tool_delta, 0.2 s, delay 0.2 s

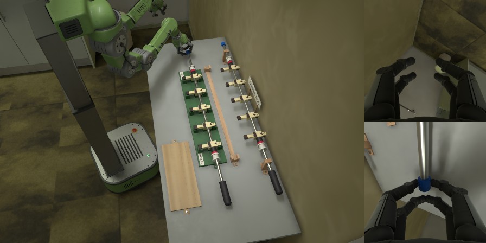R 17 1184 1366, 39 89 21, -89 43 -15, 19, tips 18 -18 147, 18 17 145, -18 6 142, -18 -5 142. L -176 1130 1716, 5 79 61, -80 40 -45, 41, tips 18 28 147, 18 -28 147, -18 -28 146, -18 28 147. Base. Camera 1231, -1 82 57, 100 1 0

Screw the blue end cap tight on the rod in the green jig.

R500498499488500502485t500522490i499477491m500488494r500512494 L500500500500500500501t500500500i500500500m500500500r500500500 B500500500
